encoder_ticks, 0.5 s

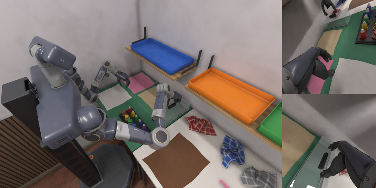R joints 32 71 -75 78 43 -72 43, 635 -154 128, 0 0 -100, 100 -1 0, 91, tips 15 -6 124, 23 100 125, 6 100 125, -10 40 66, -21 39 60. L joints 45 29 -26 107 47 -105 -37, 449 248 122, 0 -1 -100, -74 67 0, 34, tips 15 -22 124, 24 -71 126, 6 -71 125, -10 -40 66, -22 -39 59. Torso joints 522. Base. Camera 80 -634 915, 37 62 -69, 82 -56 -6
2413,2855,1193,2931,2538,1232,2543,91,15,-6,124,23,100,125,6,100,125,-10,40,66,-21,39,60,2558,2381,1747,3271,2582,849,1631,34,15,-22,124,24,-71,126,6,-71,125,-10,-40,66,-22,-39,59,522,0,0,2048

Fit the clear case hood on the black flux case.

2413,2848,1190,2929,2532,1238,2544,91,15,-6,124,23,100,125,6,100,125,-10,40,66,-21,39,60,2558,2382,1748,3271,2583,848,1632,33,15,-22,124,24,-71,126,6,-71,125,-10,-40,66,-21,-39,59,522,0,0,2048
